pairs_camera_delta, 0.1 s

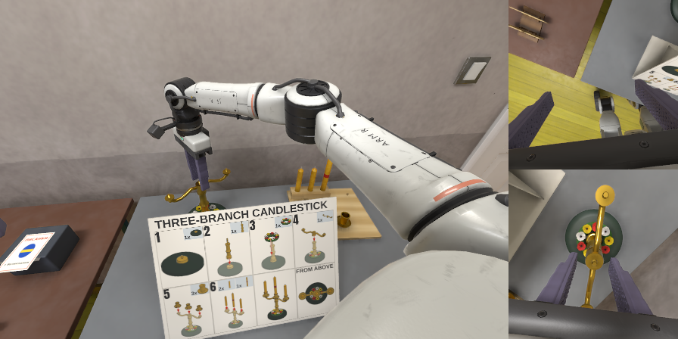R -164 33 636, 0 80 60, -63 -47 62, 50. L -380 97 228, 0 80 60, 79 -37 49, 128. Base. Head -38 37. Camera 598, 0 -80 -60

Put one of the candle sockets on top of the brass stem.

R: position x=+27 y=-24 z=-18 rotation rx=+0.0 ry=-1.8 rz=-1.4 grip=-4 | L: position x=+0 y=+0 z=+0 | base forward=+0 left=+0 turn_left=+0.0 | head pan=+0.1 tilt=+0.0
